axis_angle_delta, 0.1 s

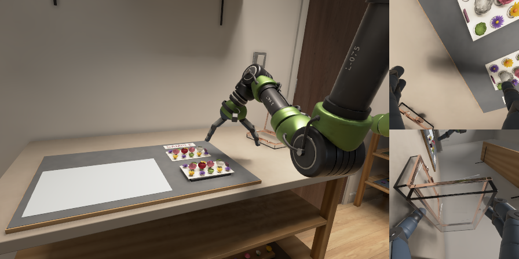R 648 -175 79, 41 91 11, 2 -13 99, 104, tips 0 -61 146, 12 60 147, -12 60 147. L 532 201 74, 5 -8 -100, 52 85 -4, 126, tips 0 89 136, 12 -88 138, -12 -88 137. Base. Camera -140 607 337, 90 -35 -28, -35 -94 4

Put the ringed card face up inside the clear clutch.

right position: 0.0 0.0 0.0; rotation: -0.41 -0.88 -0.23 0.1; gripper: 8.9; thumb: 0.0 1.2 0.2; index: 0.0 -1.0 0.1; middle: 0.0 -1.0 0.1
left position: -4.0 6.5 -0.4; rotation: -0.03 -0.03 1.00 15.5; thumb: 0.0 0.0 0.0; index: 0.0 0.0 0.0; middle: 0.0 0.0 0.0
base: 0.0 0.0 0.0
